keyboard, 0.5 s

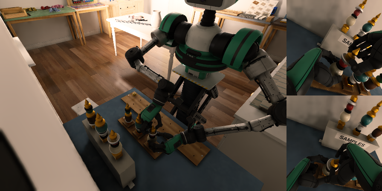R 45 572 403, 11 97 -24, -86 -2 -51, 22, tips 17 21 106, 17 73 108, 6 44 74, -10 40 66, -22 39 59. L 50 628 399, -82 33 46, 49 -1 87, 38, tips 15 -17 125, 24 -70 125, 7 -70 125, -10 -43 56, -22 -42 51. Base. Camera 702, 0 66 76, 100 -1 0

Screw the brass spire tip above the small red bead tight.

R> a3 r19 w5 z17 thumb -1 -12 9 index -1 13 9 L> d1 r1 s1 x1 thumb -2 34 8 index 1 -15 4 middle 1 -17 6
